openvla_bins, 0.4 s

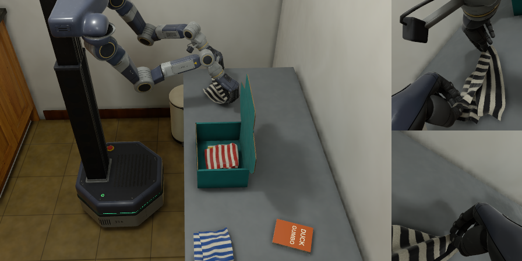R 161 -155 1879, 1 73 69, 95 22 -24, 0, tips 15 44 122, 21 56 125, 4 54 124, -12 51 122, -28 53 109. L 91 -287 1981, 4 73 68, -94 -21 28, 0, tips 15 -43 122, 21 -58 125, 4 -58 125, -12 -54 122, -28 -56 109. Base. Camera 2044, 0 -72 -69

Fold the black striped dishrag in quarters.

127 127 126 128 125 126 0 128 128 128 128 128 128 128 128 128 128 128 128 128 128 128 128 127 127 128 129 129 0 128 127 128 128 129 128 129 129 128 128 129 128 128 129 128 128 128 128
